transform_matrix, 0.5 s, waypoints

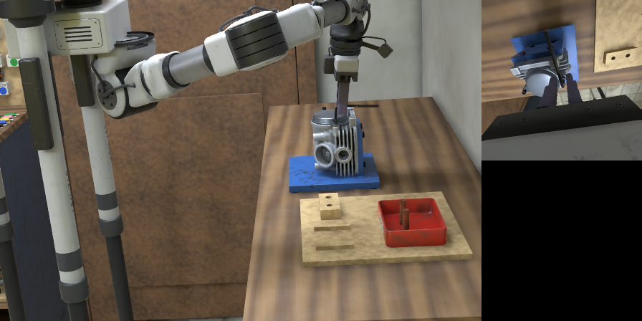R 675 138 180, -10 4 -99, 5 -100 -4, 18. Base. Camera 628 -1573 657, -10 94 -32, 99 8 -8
matrix: 0.993 0.049 -0.104 0.675 0.053 -0.998 0.036 0.138 -0.102 -0.041 -0.994 0.180; gripper: 0.018
base: 0.000 0.000 0.000

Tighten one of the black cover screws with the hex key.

matrix: 0.994 0.052 -0.100 0.663 0.052 -0.999 -0.005 0.138 -0.100 0.000 -0.995 0.174
